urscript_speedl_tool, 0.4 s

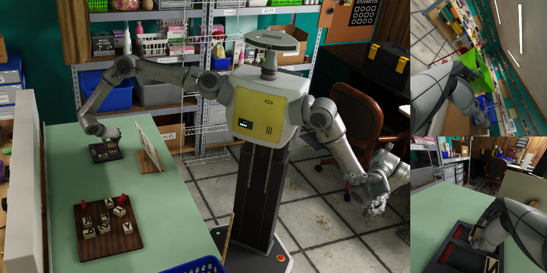R -422 1137 1712, -16 91 39, 92 -1 40, 23, tips 14 22 134, 16 75 135, 7 48 67, -12 47 60. L 494 731 897, -92 -12 -37, -33 -24 91, 104, tips 9 10 133, 25 -112 135, 6 -113 135, -11 -113 131. Base. Camera 1199, 3 53 85, 100 -6 0

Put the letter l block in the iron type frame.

speedl(in_tool([-0.010, 0.002, 0.016, 0.00, -0.02, 0.02]), a=5) # right
rq_move(234) # right
set_thumb([0.000, 0.000, 0.000]) # right
set_index([0.000, 0.000, 0.000]) # right
set_middle([0.000, 0.000, 0.000]) # right
set_ring([0.000, 0.000, 0.000]) # right
speedl(in_tool([0.000, 0.000, 0.000, 0.00, 0.00, 0.00]), a=5) # left
rq_move(0) # left
set_thumb([0.000, 0.000, 0.000]) # left
set_index([0.000, 0.000, 0.000]) # left
set_middle([0.000, 0.000, 0.000]) # left
set_ring([0.000, 0.000, 0.000]) # left
set_base([0.000, 0.000, 0.000])
